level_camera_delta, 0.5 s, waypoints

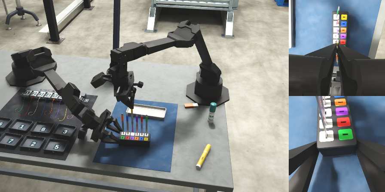R -92 780 793, 75 65 -12, -14 -2 -99, 46. L -47 627 799, 17 99 -2, -12 0 -99, 1. Camera 801, 0 59 81, 100 0 0

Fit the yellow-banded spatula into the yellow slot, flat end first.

R499499500499500501498 L516498484501569499499
